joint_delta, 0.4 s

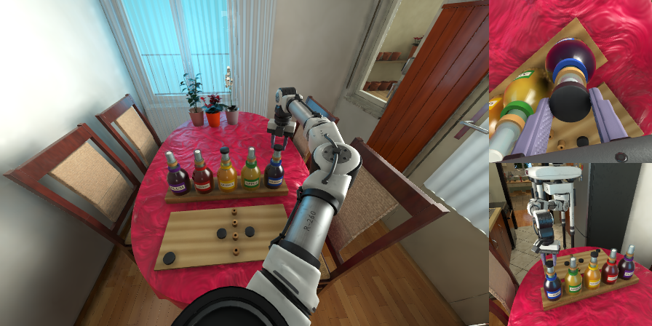R joints 53 104 -95 54 104 -94 32, 837 -294 1038, 1 0 -100, -53 -85 0, 41. Torso joints 663. Base. Head -11 40. Camera 253 -17 1464, 75 -15 -64, -20 -98 0

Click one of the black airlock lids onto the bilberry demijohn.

R501498500501499502500512 B500500500
